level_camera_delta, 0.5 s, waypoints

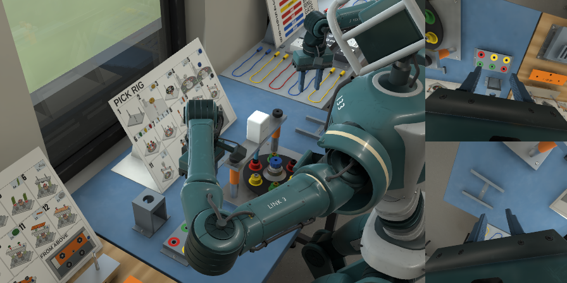R 291 822 1278, 0 100 0, -98 0 -20, 41. L -30 786 795, 0 100 0, -56 -1 -83, 62. Base. Camera 1780, -1 63 78, 100 1 0

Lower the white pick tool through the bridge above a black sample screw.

done
